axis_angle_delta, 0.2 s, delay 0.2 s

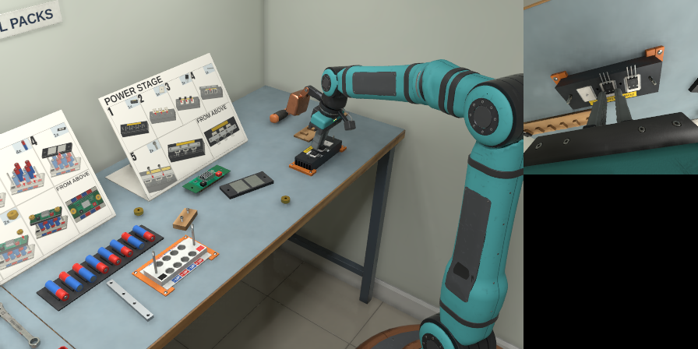R 637 227 50, 19 18 -97, -69 73 0, 15. Camera -718 566 850, 83 -10 -55, -13 -99 -1

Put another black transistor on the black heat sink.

position: 0.0 0.0 -0.1; gripper: 3.0
